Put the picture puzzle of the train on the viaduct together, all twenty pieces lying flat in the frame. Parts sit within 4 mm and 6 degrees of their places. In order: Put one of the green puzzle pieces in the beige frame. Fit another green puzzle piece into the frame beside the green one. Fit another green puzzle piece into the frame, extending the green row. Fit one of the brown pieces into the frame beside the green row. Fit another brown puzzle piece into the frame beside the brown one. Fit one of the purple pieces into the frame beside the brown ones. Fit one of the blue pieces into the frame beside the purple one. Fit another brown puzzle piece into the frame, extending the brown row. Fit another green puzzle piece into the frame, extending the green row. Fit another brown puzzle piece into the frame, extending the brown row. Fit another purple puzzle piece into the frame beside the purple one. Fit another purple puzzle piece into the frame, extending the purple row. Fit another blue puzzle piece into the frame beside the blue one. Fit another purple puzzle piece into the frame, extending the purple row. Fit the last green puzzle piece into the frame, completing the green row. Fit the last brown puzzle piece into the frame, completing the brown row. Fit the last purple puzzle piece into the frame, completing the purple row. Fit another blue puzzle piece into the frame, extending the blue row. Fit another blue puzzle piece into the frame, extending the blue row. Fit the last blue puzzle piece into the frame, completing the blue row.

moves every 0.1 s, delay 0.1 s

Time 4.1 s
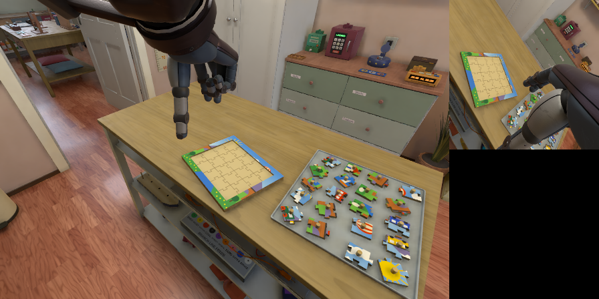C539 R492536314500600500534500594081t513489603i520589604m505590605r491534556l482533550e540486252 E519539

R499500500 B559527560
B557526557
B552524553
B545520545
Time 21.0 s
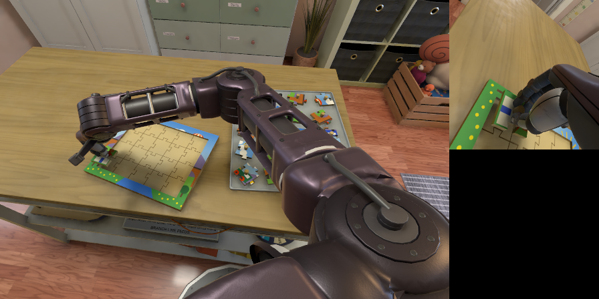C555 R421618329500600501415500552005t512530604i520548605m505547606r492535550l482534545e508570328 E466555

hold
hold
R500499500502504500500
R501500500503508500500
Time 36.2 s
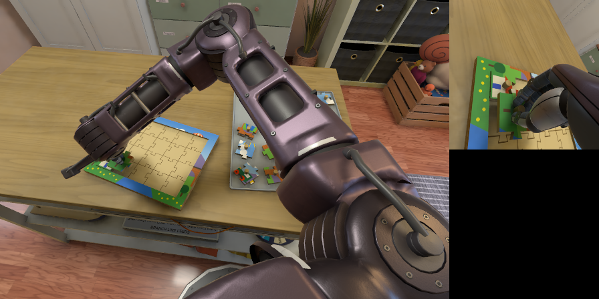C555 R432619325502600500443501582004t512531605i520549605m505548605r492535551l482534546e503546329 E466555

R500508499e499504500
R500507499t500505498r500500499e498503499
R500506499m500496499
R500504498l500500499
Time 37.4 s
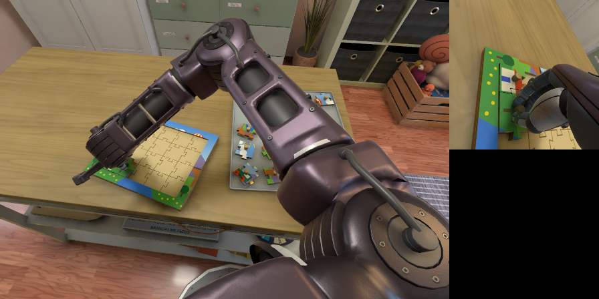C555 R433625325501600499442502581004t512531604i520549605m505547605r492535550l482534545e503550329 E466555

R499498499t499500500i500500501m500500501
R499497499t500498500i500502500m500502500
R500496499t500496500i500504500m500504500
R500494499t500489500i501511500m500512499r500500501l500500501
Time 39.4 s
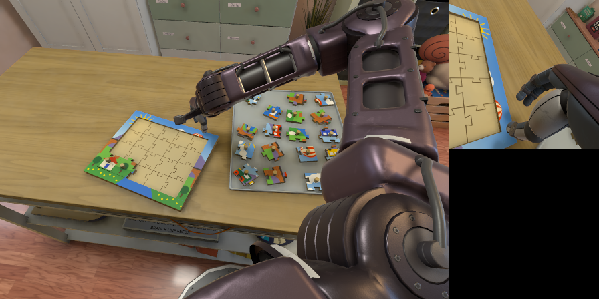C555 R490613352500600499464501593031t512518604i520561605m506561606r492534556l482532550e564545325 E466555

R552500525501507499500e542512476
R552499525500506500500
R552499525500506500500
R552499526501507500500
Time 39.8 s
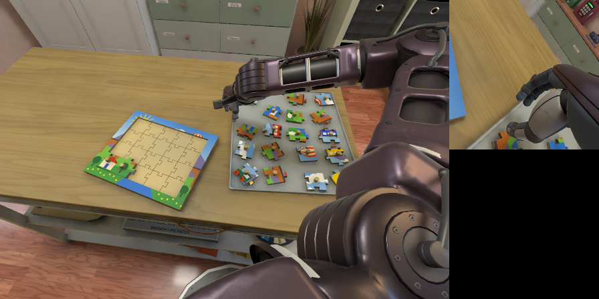C555 R508613361500600499472501596031t512518604i520561605m506561606r492534556l482532550e576548318 E466555

R551501525501507499500
R547503523500506499500
R543506521500505500500
R533509516501504500500
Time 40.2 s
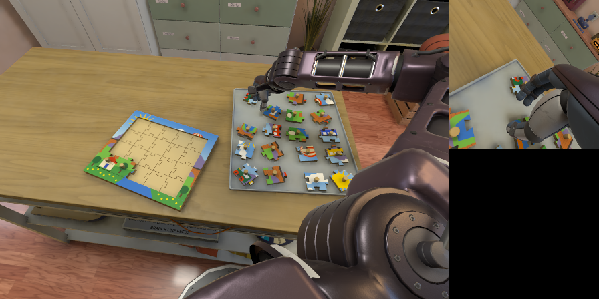C555 R529613371500600499480501598031t512518604i520561605m506561606r492534556l482532550e586551309 E466555

R524512511501504500500
R513511506
R506509503
R501505501
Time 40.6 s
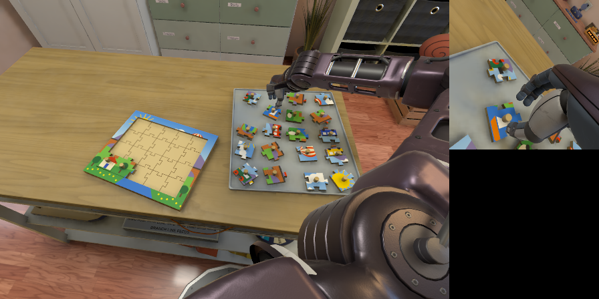C555 R540618376499600500485500599031t512518604i520561605m506561606r492534556l482532550e588552306 E466555

hold
hold
hold
R499505499t501505500i500495500m500494500
R499510499
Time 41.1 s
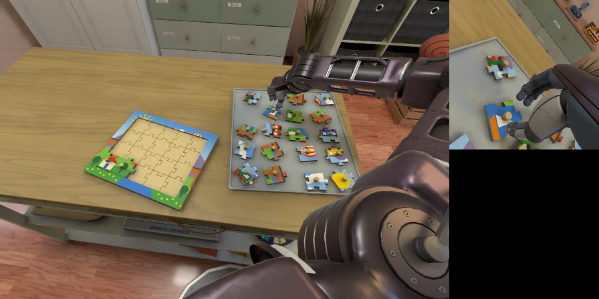C555 R541619376500600500485500599031t512518604i520561605m506561606r492534556l482532550e588552307 E466555

R499515499i500495500m500494500
R499515499t500504500i500495500m500494500
R499513498t500504500i500495500m500494500
R499508499i500495500m500494500
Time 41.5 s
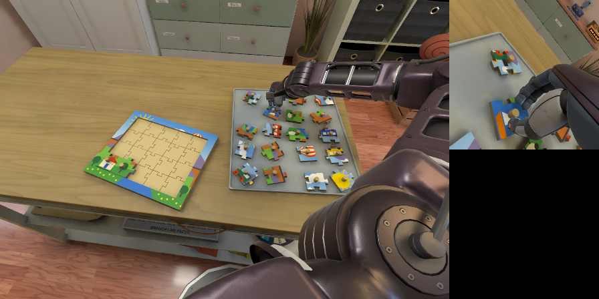C555 R540624376500600500485500599019t513523604i520555605m506554606r492534556l482532550e587552308 E466555

Rt500504500i500495500m500495500
Rt500504500i500496500
Rt500504500i500497500
Rt500502500m500498500
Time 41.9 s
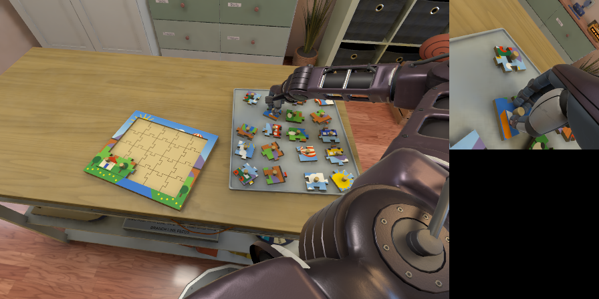C555 R540626376500600500485500599009t513527605i520549606m506548606r492534556l482532550e586552309 E466555

Rt500504498i500498499m499496498r500500499l501500499
Rt500505498i500497499r500500497l501500498
R499497499t500507498i500496499m499495498
R499492499m500496499l501500498
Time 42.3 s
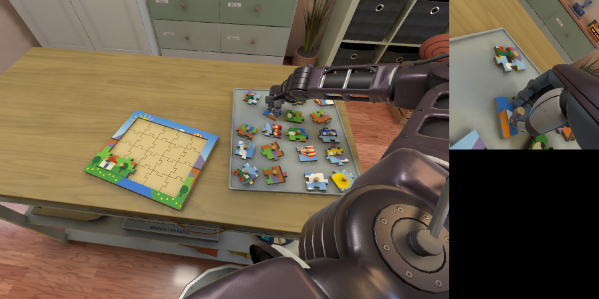C555 R540626376500600500485500599006t513528604i520547605m505546605r492534555l482532549e586552309 E466555

R499485499r500500498l500500498
R500481499r500500498
R499481499i499498499
R499484500
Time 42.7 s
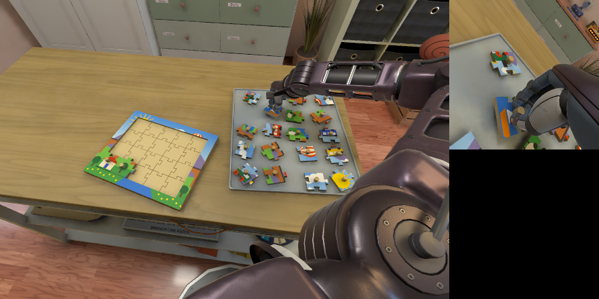C555 R540622376500600500485500599004t513529604i520546605m505546606r492533552l482533547e587552307 E466555

R499490500r500501499l500501499
hold
hold
hold
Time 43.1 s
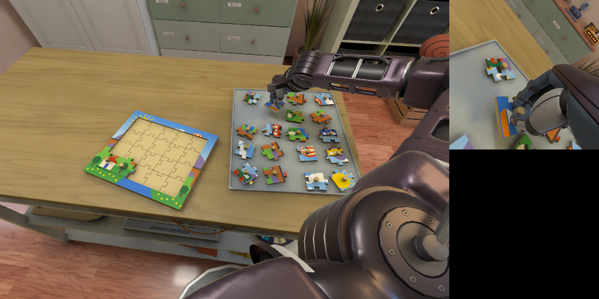C555 R540617376500600500485500599005t513529604i520546605m505546606r492534551l482533546e588552306 E466555

R498496498
R494492496500499500500
R485490491
R475491485500498500500
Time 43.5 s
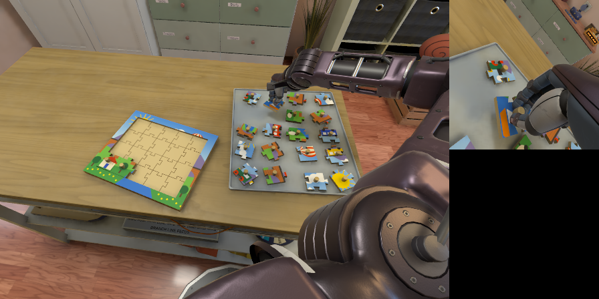C555 R538615375500600500485500599005t513529604i520546605m505546606r492534550l482533546e588552306 E466555

R463492478500496500500
R456495473500495500500
R450497470501495500500
R447499469501496500500
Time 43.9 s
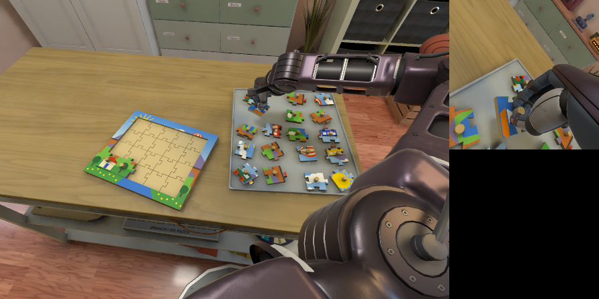C555 R524613367500600500480500598005t513529604i520546605m505546606r492534550l482533546e586551309 E466555

R447500468500495500500e472495525
R447500468500495500500m500496498r499501499l500501499e467494526
R447499468500495500500e461495526
R447500468500495500500e455496526
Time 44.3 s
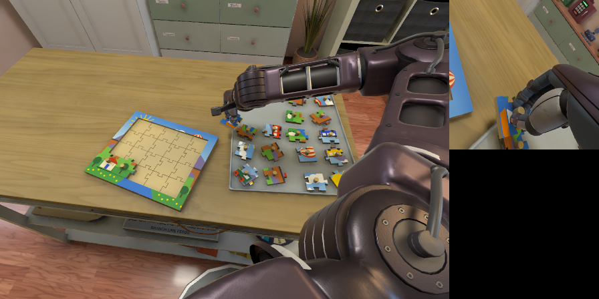C555 R503614354500600501473499596005t513529604i520546605m505546606r492535550l482534545e575550319 E466555

R447500468500495500500
R447499468500495500500
R447499468500495500500e442495518
R447500468500495500500e435486514
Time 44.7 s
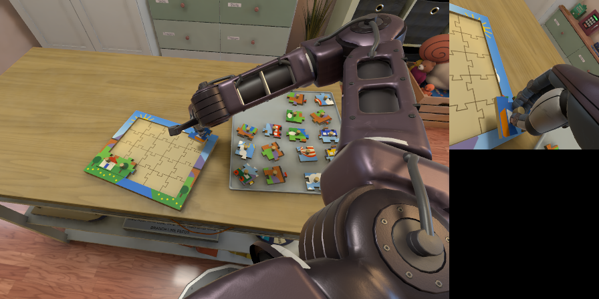C555 R478613340500600501466499594005t513529604i520546605m506546606r491535550l482534545e550547331 E466555

R447499468501495500500e429477508
R448499468501495500500e428473501
R450501469501495500500e430476494
R453503470500495500500e436482488
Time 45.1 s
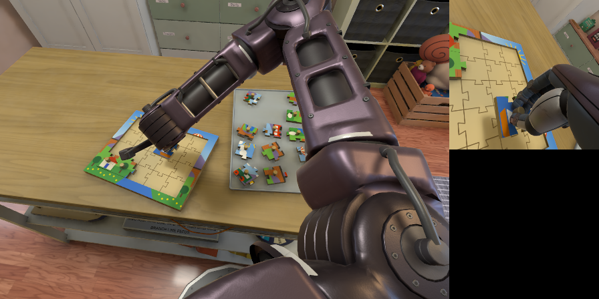C555 R458613328500600503460497591005t513529604i520546605m506546606r491535550l482534545e521538332 E466555

R460506475500496500500e449493488
R468508480500497501500e463502490
R480509487500498501500e479508495
R490508493500498500500e490508498
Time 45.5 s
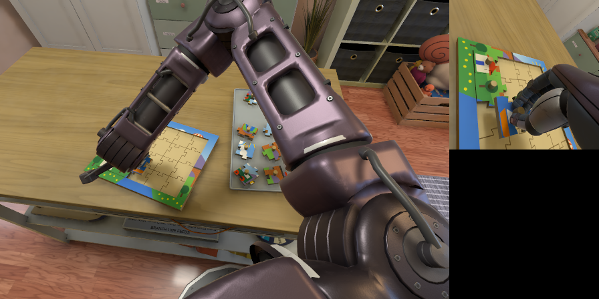C555 R445616321500600503456497590005t513529604i520546605m506546606r491535550l482534545e507537329 E466555

R497505497e496504499
hold
hold
hold
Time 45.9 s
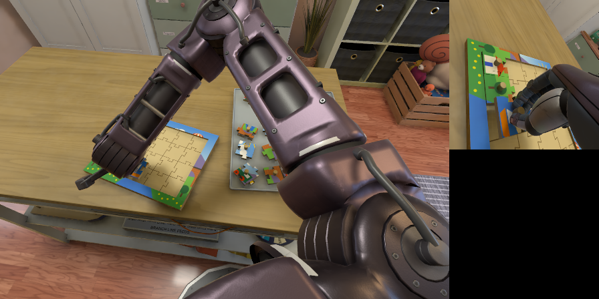C555 R443617320500600503455498589005t513529604i520546605m506546606r491535550l482534545e503538328 E466555

hold
R500504500t499505498
R500509500
R500512499
R499511499
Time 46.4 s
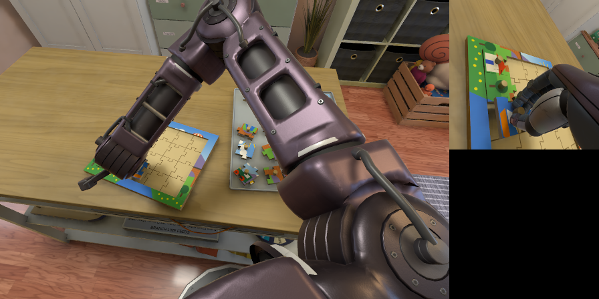C555 R444620320500600503455498589005t513529604i520546605m506546606r491535550l482534545e503540328 E466555

R499508499
R500506499
R500505499
R500505499
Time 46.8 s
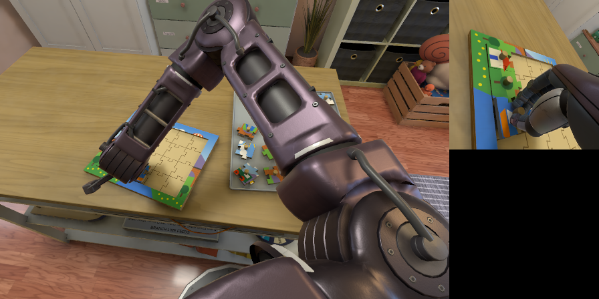C555 R444623320500600503455498589005t513528604i520546605m506546606r491535550l482534545e503543329 E466555

R500505498
R500504498500501500500
R500502499
hold
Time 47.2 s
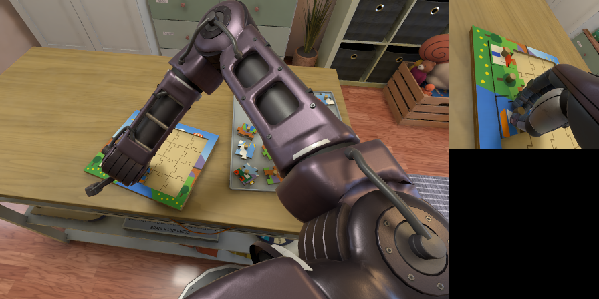C555 R444625320500600503455498589005t513529604i520546605m506546606r491535550l482534545e502544329 E466555

R500500499
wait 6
Rt500503500i500499500m500498499
R500499499t499500500i500499500m500499500
R500498498t500498500i500502500m500502500
R500496499t500496500i500505500m500504500
R499493499t500489500i501513500m500515500r500500501l500500501
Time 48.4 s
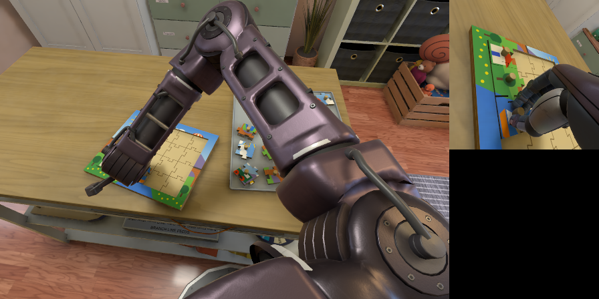C555 R444625320500600503455498589007t513527604i520547605m506547606r491535550l482534545e502544329 E466555

R500490499t500489500i500513500m500515499l501498502
R503483501500502500500t500494500m500511499r500500502l500499503e504485500
R509476504500505500500m500503500l500500502e505473498
R522476512500509500500r500500502l500500501e515469500
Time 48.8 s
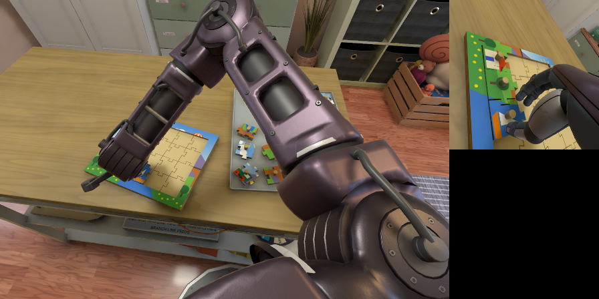C555 R445620321500600502457498590031t513517604i520560605m506561605r491535551l482533547e504542329 E466555

R535481520500511500500l500500501e529476504
R545488528500513500500r500500502l500500501e541488508
R550494531500514500500l500500501e547494508
R551498531500515500500l501500501e548498506
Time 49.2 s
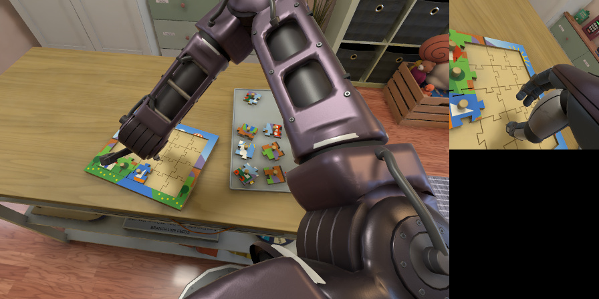C555 R459613330500600502472498596030t513518604i520561605m506561606r491535553l481533548e514532330 E466555

R551499531500515499500r500500501e551500504
R551499531500515499500l501500501e552505501
R551500531500515499500r500499501
R551500531500514500500
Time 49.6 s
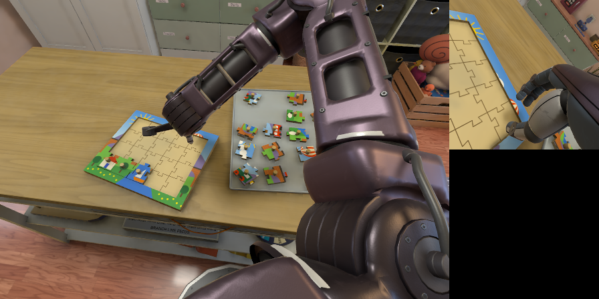C555 R480613342500600502493498600030t513518604i520561605m506561606r491535554l482533549e535532331 E466555

R552500531500514500500
R551499531500514500500r500499501
R551499531500515500500
R551499531500515499500e544517484
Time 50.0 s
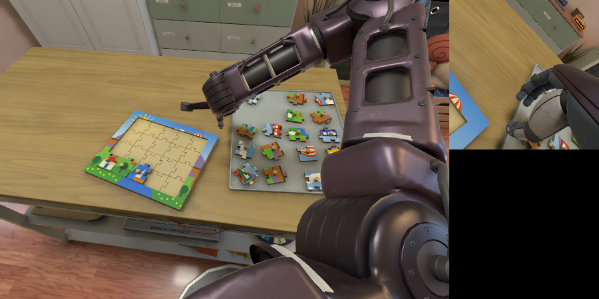C555 R501613355500600501512499599030t513518604i520561605m506561606r491534555l482533550e555535328 E466555

R551500531500515499500e538520484
R551500532500515500500e534517483
R551500532500514500500e528515484
R551499531501514500500e524514485
